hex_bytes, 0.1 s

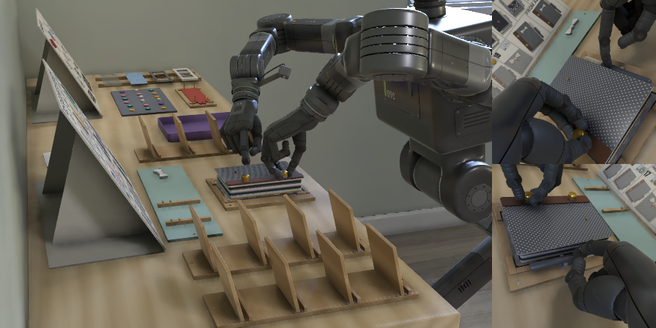R 19 516 1494, 27 95 -16, -46 -2 -89, 0, tips 32 78 94, 29 113 120, 5 40 64, -10 37 59, -22 38 55. L 74 482 1338, 0 100 0, 99 0 -17, 4, tips 20 -36 124, 24 -57 125, 5 -54 125, -10 -43 56, -22 -42 51. Base. Camera 531, 0 33 94, 100 0 0

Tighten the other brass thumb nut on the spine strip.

80F8077CB800800800FFF8008008007FC7E2809800800800800800800800800800800800800800800800F3B81983C8148077DA80C7FE7E780D800800800800800800800800800
